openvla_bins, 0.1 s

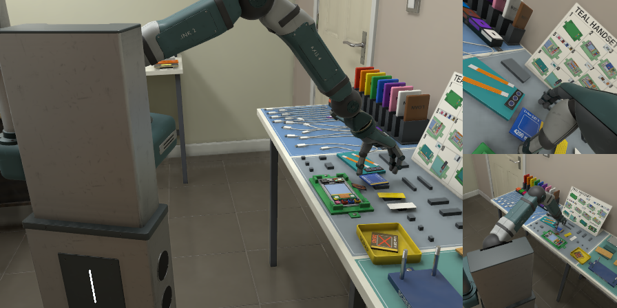R 400 42 1249, 2 90 43, 99 -9 14, 82, tips 15 -2 125, 21 95 125, 4 95 125. Base. Camera 573, -3 -92 -38

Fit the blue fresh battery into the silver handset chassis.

128 133 129 128 128 128 220 128 128 128 128 128 128 128 128 128 128 128 128
